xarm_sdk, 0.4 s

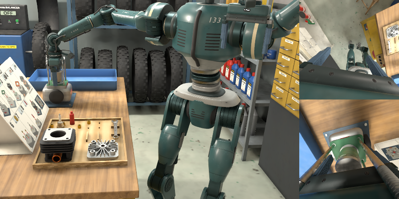R 185 -720 114, -1 1 -100, 81 59 0, 104. L 346 233 440, 0 0 -100, 0 -100 0, 110. Base. Camera 1278 451 617, -81 -46 -36, -51 86 3
right.set_servo_cartesian([184.7, -720.0, 114.2, 179.9, -0.8, 126.1])
right.set_gripper_position(806)
left.set_servo_cartesian([345.7, 232.5, 439.7, -180.0, 0.0, 0.0])
left.set_gripper_position(850)
base.move(0.0, 0.0, 0.0)

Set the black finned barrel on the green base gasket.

right.set_servo_cartesian([183.9, -719.7, 192.2, 180.1, -0.8, 126.1])
left.set_servo_cartesian([345.4, 233.0, 439.6, -180.0, 0.0, 0.0])
